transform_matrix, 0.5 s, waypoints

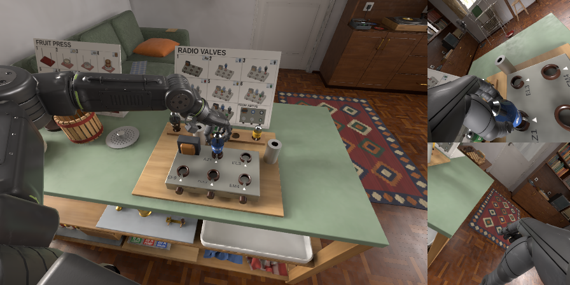R 348 -449 185, 0 0 -100, 100 0 0, 81, tips 13 -10 103, 18 89 104, 3 90 105, -11 90 102, -24 88 86. L 515 146 128, 0 0 -100, -64 77 0, 35, tips 13 -16 104, 18 -64 106, 3 -63 106, -10 -56 102, -23 -58 92. Base. Head 19 46. Camera 130 26 535, 66 23 -72, 32 -95 0
right matrix: 0.000 1.000 -0.003 0.348 1.000 0.000 0.001 -0.449 0.001 -0.003 -1.000 0.185; gripper: 0.081; thumb: 0.013 -0.010 0.103; index: 0.018 0.089 0.104; middle: 0.003 0.090 0.105; ring: -0.011 0.090 0.102; little: -0.024 0.088 0.086
left matrix: -0.772 -0.636 -0.002 0.515 -0.636 0.772 0.000 0.146 0.002 0.002 -1.000 0.128; gripper: 0.035; thumb: 0.013 -0.016 0.104; index: 0.018 -0.064 0.106; middle: 0.003 -0.063 0.106; ring: -0.010 -0.056 0.102; little: -0.023 -0.058 0.092
base: 0.000 0.000 0.000
head: 0.331 0.802

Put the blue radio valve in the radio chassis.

right matrix: 0.000 1.000 -0.002 0.347 1.000 0.000 0.001 -0.449 0.001 -0.002 -1.000 0.184
left matrix: -0.772 -0.636 -0.001 0.514 -0.636 0.772 0.000 0.146 0.000 0.001 -1.000 0.123; gripper: 0.037; thumb: 0.013 -0.015 0.104; index: 0.018 -0.065 0.105; middle: 0.003 -0.064 0.106; ring: -0.010 -0.058 0.102; little: -0.023 -0.060 0.092
